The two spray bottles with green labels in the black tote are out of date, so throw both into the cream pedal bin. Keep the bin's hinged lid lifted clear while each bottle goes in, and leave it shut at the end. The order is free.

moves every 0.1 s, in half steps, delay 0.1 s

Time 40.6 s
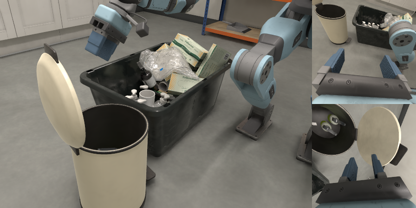C532 R463556396455580460460442429039e527537505 L611576392426540554558497582094e743558389

R447450450471528502500
R453468458474524505500
R465482467476518505500
R476494478484512505500
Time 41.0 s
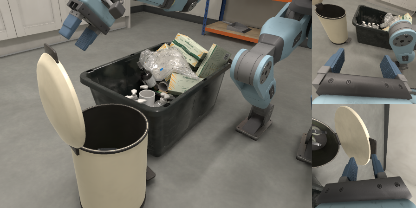C532 R451546386445569454449428453039e528534491 L611576392426540554558497582094e743558389

R486500488491508504500
R494502495
hold
R500500500
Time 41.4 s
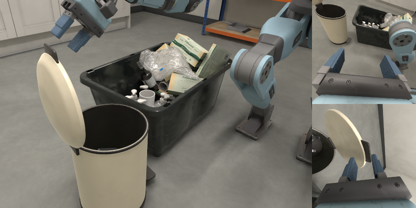C532 R449546384442566453449425458039e529534489 L611576392426540554558497582094e743558389

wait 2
R496504498499500498500
R492510493
R486518488
R481524485
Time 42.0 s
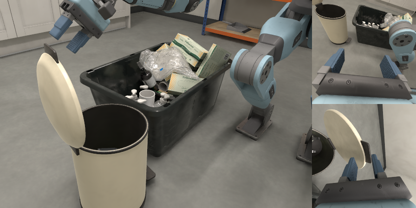C532 R448548383442566453448425458039e529533487 L611576392426540554558497582094e743558389

R483526485
R490524490498500501503
R508526507498500501500e504512515
R525530523498500501503e509528538
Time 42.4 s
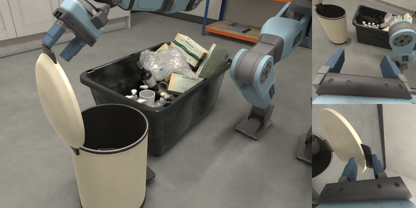C532 R444551380441565452449424459040e529532484 L611576392426540554558497582094e743558389

R545516539495500504500e516542558
R560512549496500505500e525550572
R564520554496500505500e528552577
R566526553495500504500e534548575
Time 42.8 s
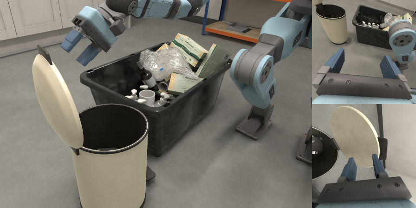C532 R454556388440563451451422460043e533540496 L611576392426540554558497582094e743558389

R564532554496500505503e537544572
R560538552496500505500e541540570
R559546548496500505500e543536566
R557552545496502505500e546534560
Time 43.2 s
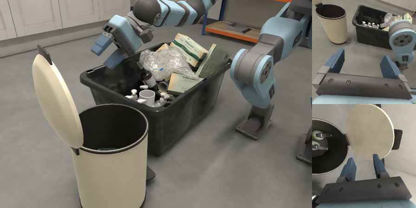C532 R470564401437559448454419463046e543552516 L611576392426540554558497581094e743558389

R551558544495500504500
R546562540495500504500
R542568536496500505503
R541574531496500505500e553524533
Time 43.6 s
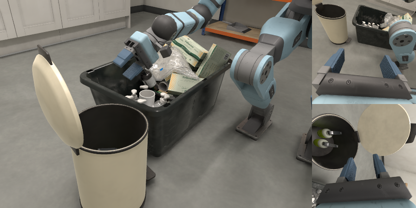C532 R480575410435555447457416466046e552557525 L611576392426540554558497582094e743558389

R535578529496500505500e551520527
R528578524496500505500e552520516
R522570519496500505500e546518505
R515560513e539514498
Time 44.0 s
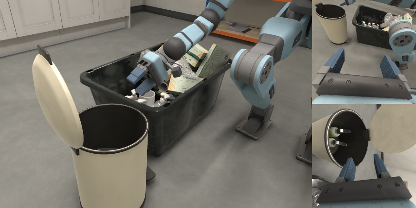C532 R488592416433551445460414468049e564562530 L611576392426540554558497582094e743558389

R510552507498500501500e530512493
R505544504498500501500e524510489
R502534503498502501500e517508489
R501526502498502501500
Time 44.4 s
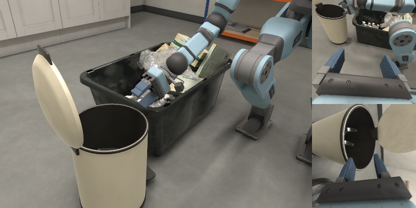C532 R490605418432548445462412470049e572565528 L611576392426540554558497582094e743558389

R501520502
R500514500
R500510500
R500508500498498501500
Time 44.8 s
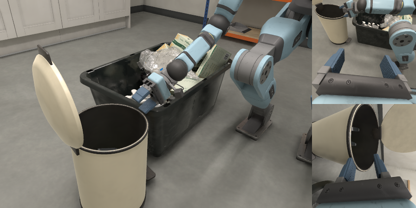C532 R490609418432548445462412470049e573566527 L611576392426540554558497582094e743558389

R500508500
R500508500
R500506500
R500506500
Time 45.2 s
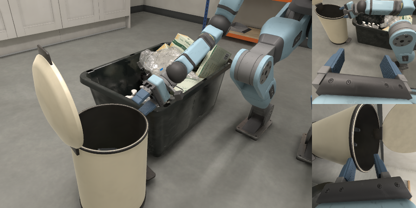C532 R490611418432547444463412471049e574566526 L611576392426540554558497582094e743558389

R500508500
R500508500
R500508500
R500510500
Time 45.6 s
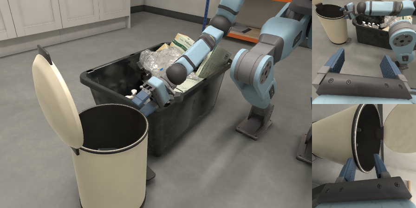C532 R490612418432547444463412471049e575567526 L611576392426540554558497582094e743558389

R500508500
hold
hold
R505498504
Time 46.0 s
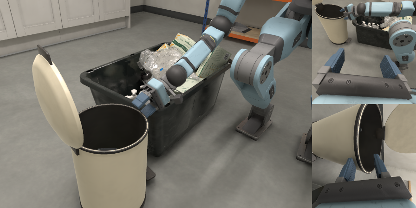C532 R490614418432547444463412471049e575567525 L611576392426540554558497582094e743558389

R513498510
R523496520501502502500
R533488527e527502535
R545474533e526500551
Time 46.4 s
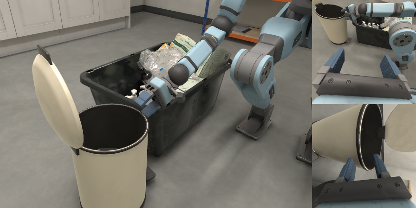C532 R494613421431547445463412471049e580567530 L611576392426540554558497582094e743558389

R551462537500500500522e529498558
R555448533502500499500e525494559
R555436526502500496540e514490557
R555436519506498491521
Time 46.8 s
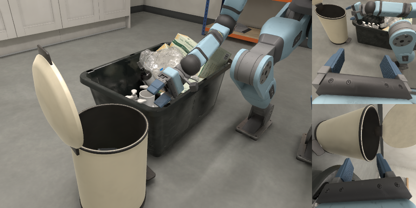C532 R505605428431548445463412470071e584567540 L611576392426540554558497582094e743558389

R554440512511496484500
R546450508514496482500
R539464505514496482500
R527478502511498484500e475492507
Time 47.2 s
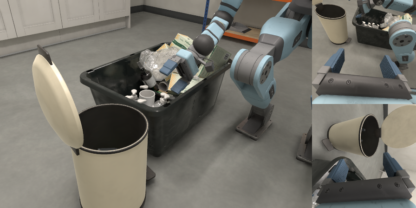C532 R517591431439560448454420462092e581564549 L611576392426540554558497581094e743558389

R516488501507498490500
R507494500504498495500
hold
R498500501
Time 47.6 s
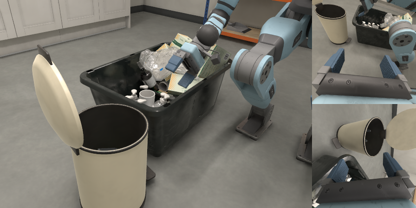C532 R521588431444566450449425458092e578563549 L611576392426540554558497582094e743558389

hold
R500500500
hold
R495496496502500499492
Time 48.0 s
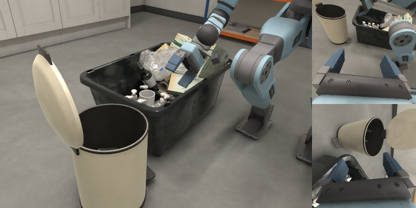C532 R520588432444566450449425458092e578563550 L611576392426540554558497582094e743558389

R486488491
R474476482503500498484
R462462474504502495500
R448450464505502494492e442494451
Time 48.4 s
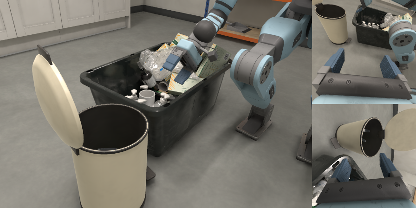C532 R516584429445568451448427457076e575563547 L611576392426540554558497582094e743558389

R437440457507500492500e429488441
R432436454507500492492e429484433
R432432454507500492500e433480428
R432434454508500494492e436476426
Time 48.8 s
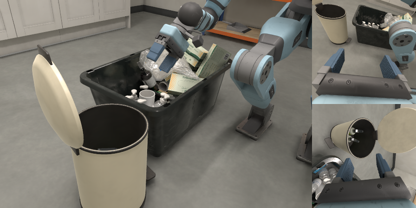C532 R502571419449573455443432454060e560560534 L611576392426540554558497582094e743558389

R431432452508502494500e438472422
R431436452507502492500e441466422
R430440451507500492500e445462421
R426448449507500492497e447456420
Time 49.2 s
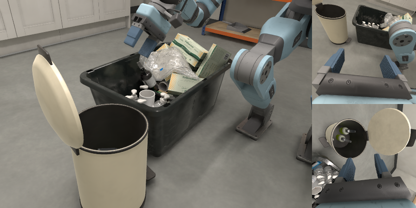C532 R486556409453578460439438450052e546554517 L611576392426540554558497582094e743558389

R423454448507502492500
R420462448508502491500
R418468445508500491500
R416472443508500491500
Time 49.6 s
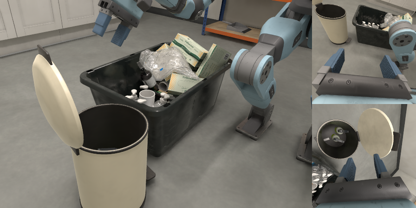C532 R466546395459585466434447447049e533540493 L611576392426540554558497582094e743558389

R418474445507502492500
R423482445506502495497
R430492451505500496500
R442504456
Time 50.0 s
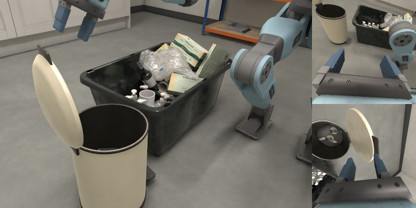C532 R449542384464588470431453444046e526522475 L611576392426540554558497582094e743558389

R456518466500500500500
R469530473
R477538483
R485540487
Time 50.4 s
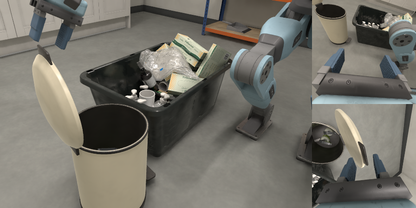C532 R441547378464589470431454444046e525512465 L611576392426540554558497582094e743558389

R487536490
R490524493
R494518495
R498510497
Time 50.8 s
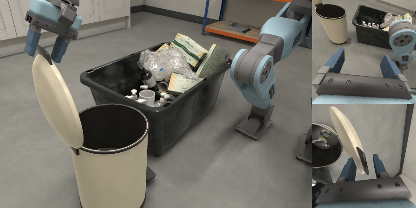C532 R439553376464588470431453444046e526508462 L611576392426540554558497582094e743558389

hold
hold
hold
R504502505500500500495
R510502510498500501500
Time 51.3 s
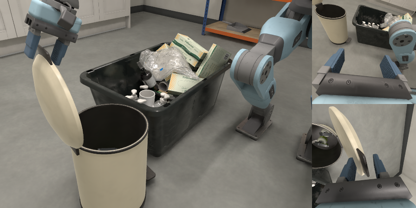C532 R439553376464588470431453444046e526508461 L611576392426540554558497582094e743558389

R522502519498500504500
R533502527495500506500e504576565
R544506537493500508500
R555510546492500509500
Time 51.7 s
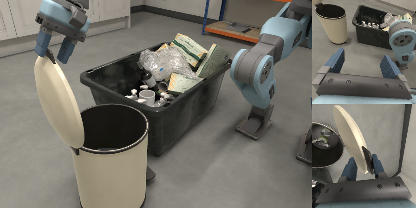C532 R445554381460586468433449446041e527524475 L611576392426540554558497582094e743558389

R562514551490500510500
R563518553491500512504
R562524551491500512500
R562530551490500510500e533558586
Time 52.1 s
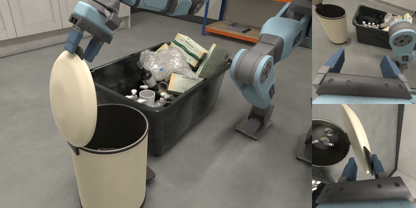C532 R456556390454581463437441449041e532538489 L611576392426540554558497582094e743558389

R558536549490500510500
R556542548491500512500
R554550544491500512500
R549554541490500510500
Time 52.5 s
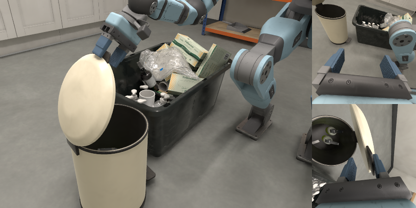C532 R470563401447573458443432453045e541550507 L611576392426540554558497581094e743558389

R546560538490500510503e547532562
R543566533491500512500e548528556
R537568532491500512500e551528547
R535572529490500510500e553526540
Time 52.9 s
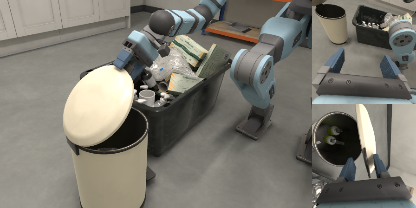C532 R481578411440564452450423459048e555559523 L611576392426540554558497582094e743558389

R532574526490500510500e554524532
R528574524491500512500e557522522
R522568519493500510500e551518511
R514558512493500508500e542514503
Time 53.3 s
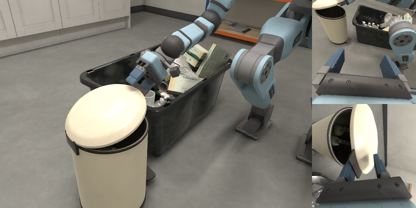C532 R488593416436557448456417464048e564563528 L611576392426540554558497582094e743558389

R510548507495500506500e534512495
R506542505496500505500
R502532503495500504500
R501526502
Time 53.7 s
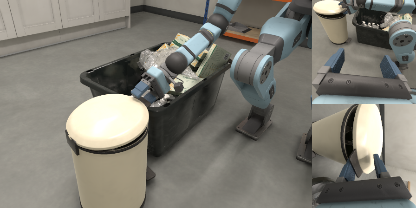C532 R490605418433550445461414468048e574566527 L611576392426540554558497582094e743558389

R501520502498502501500
R500514500500502503500
R500510500
R500506500498500501500
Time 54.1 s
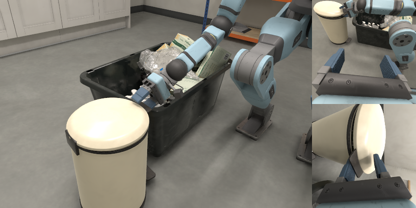C532 R490609418432549445462413469048e576567525 L611576392426540554558497582094e743558389

R500506500e495500504
R500506500e489498506
R498506501e494498502
R500506500498500501500e502500499
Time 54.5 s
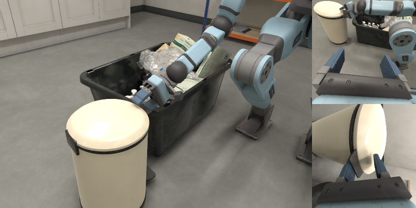C532 R490610418432548445463412470048e576567525 L611576392426540554558497582094e743558389

R500508500e505500496
R502508499
R500510500
R500510500e491500502
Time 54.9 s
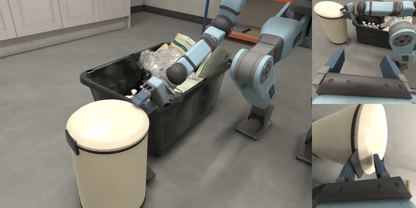C532 R490612418431547445463412471048e576567524 L611576392426540554558497582094e743558389

R500506500e491498504
Re496498501
hold
hold
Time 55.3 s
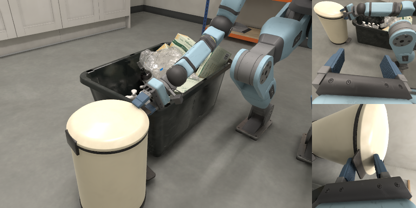C532 R490613418431547445463412471048e576567524 L611576392426540554558497582094e743558389

R505502504
R513502510
R523496520
R533488527
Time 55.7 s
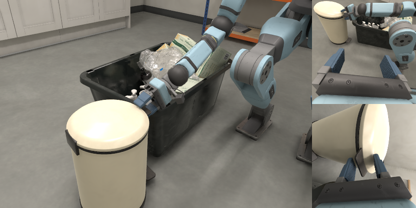C532 R492613420431547445463412471048e577567526 L611576392426540554558497582094e743558389

R543476533500498500500
R551462537500498500523
R555448533502500499500e520494563
R556438528503500498540
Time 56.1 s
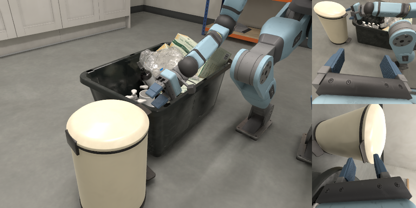C532 R503607427432548444463412470054e583567536 L611576392426540554558497582094e743558389

R556436520507498490527
R554440512511496484500
R546450508514496482500e469486526
R538464504514496482500e465488514
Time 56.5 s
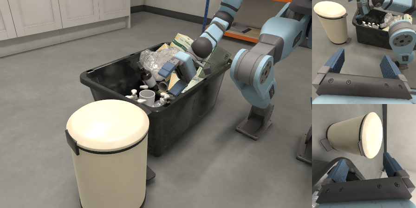C532 R515593431437557446456418464092e583565548 L611576392426540554558497581094e743558389

R527476502511498484500
R516488501507498490500
R506494501504498495500
hold
